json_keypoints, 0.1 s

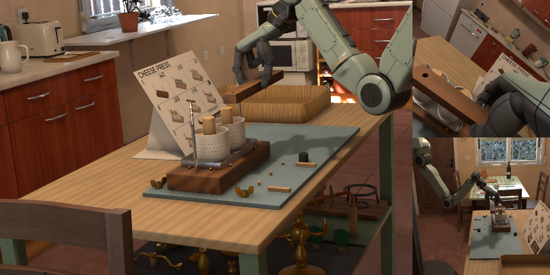R 619 -213 240, 0 -1 -100, 99 -11 0, 30, tips 20 31 148, 31 80 150, 8 80 150, -13 51 67. Base. Camera 87 1520 574, 36 -90 -25, -93 -35 -8
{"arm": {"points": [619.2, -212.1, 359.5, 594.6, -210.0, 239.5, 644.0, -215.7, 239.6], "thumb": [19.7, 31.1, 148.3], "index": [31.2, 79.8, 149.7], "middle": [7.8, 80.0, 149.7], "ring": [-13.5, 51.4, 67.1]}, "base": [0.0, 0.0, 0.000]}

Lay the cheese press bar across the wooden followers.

{"arm": {"points": [650.2, -173.7, 384.2, 633.2, -172.0, 264.2, 667.9, -175.9, 264.3], "thumb": [22.7, 62.4, 138.0], "index": [29.2, 64.1, 144.8], "middle": [7.0, 64.4, 143.6], "ring": [-13.5, 50.6, 67.6]}}
